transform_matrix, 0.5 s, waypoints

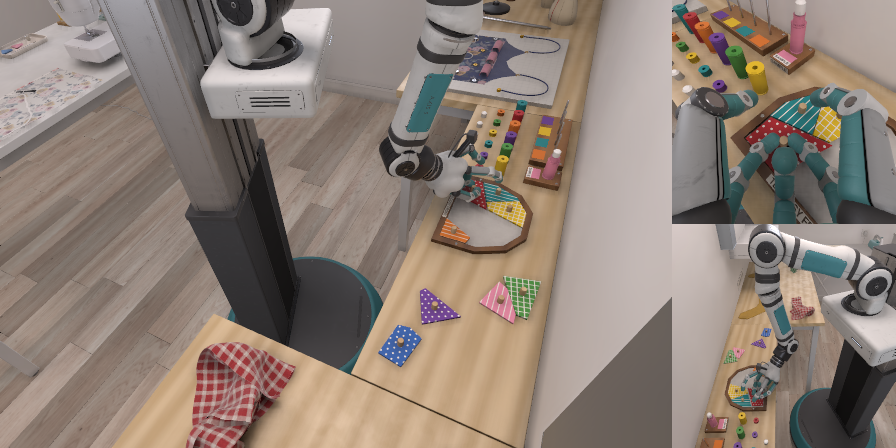R 500 4 35, 72 33 -61, -21 -74 -64, 45, tips 0 -59 146, 57 -18 147, 7 10 147, 13 -17 93, -12 -4 147. Base. Camera 298 -751 714, -12 67 -73, 99 10 -8
matrix: 0.662 -0.210 0.720 0.500 -0.591 -0.736 0.329 0.004 0.461 -0.644 -0.611 0.035; gripper: 0.045; thumb: 0.000 -0.059 0.146; index: 0.057 -0.018 0.147; middle: 0.007 0.010 0.147; ring: 0.013 -0.017 0.093; little: -0.012 -0.004 0.147
base: 0.000 0.000 0.000

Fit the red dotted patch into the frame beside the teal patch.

matrix: 0.667 -0.204 0.716 0.501 -0.586 -0.738 0.335 0.009 0.460 -0.643 -0.612 0.031; gripper: 0.042; index: 0.056 -0.019 0.147; middle: 0.002 0.006 0.143; little: -0.006 0.000 0.144
